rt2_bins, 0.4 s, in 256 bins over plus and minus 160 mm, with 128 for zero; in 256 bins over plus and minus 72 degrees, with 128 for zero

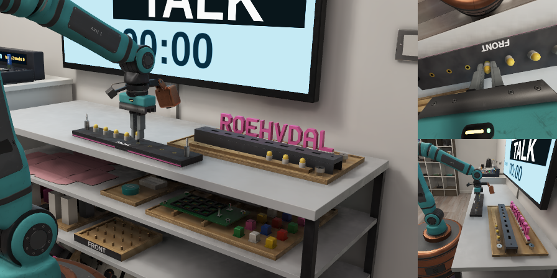R 416 200 48, 0 0 -100, -44 90 0, 15. Base. Camera 14 -1197 416, 40 88 -25, 91 -41 3

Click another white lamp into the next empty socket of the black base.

0 128 128 118 128 128 128 254 128 128 128
